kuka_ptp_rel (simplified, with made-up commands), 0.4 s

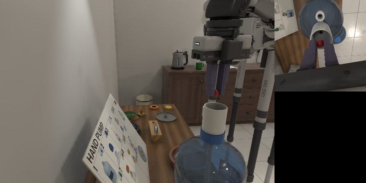R joints -65 108 83 60 77 105 109, 757 343 375, -1 -2 -100, -96 29 1, 15. Torso joints 668. Base. Camera 1105 607 504, -45 -84 -31, -88 48 -2

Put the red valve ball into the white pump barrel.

PTP_REL {A1 0.37, A2 -0.05, A3 0.18, A4 -1.02, A5 0.22, A6 0.05, A7 0.70}
GRIP(11.8)
